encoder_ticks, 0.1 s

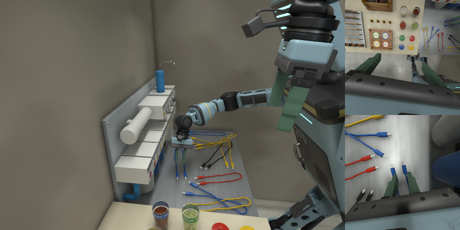R joints 96 31 -86 71 92 -64 -65, 605 -151 84, 7 36 -93, 98 17 14, 26. L joints 19 128 43 104 -45 102 -152, 356 332 561, 13 -2 -99, -17 -99 0, 110. Torso joints 434. Base. Camera 496 689 693, 15 -91 -38, -99 -15 -3
3135,2401,1070,2855,3091,1321,1304,26,2261,3507,2543,3228,1535,3207,324,110,434,0,0,2048

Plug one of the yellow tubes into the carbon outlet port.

3127,2394,1071,2838,3088,1328,1277,26,2262,3507,2543,3228,1536,3207,324,110,434,0,0,2048
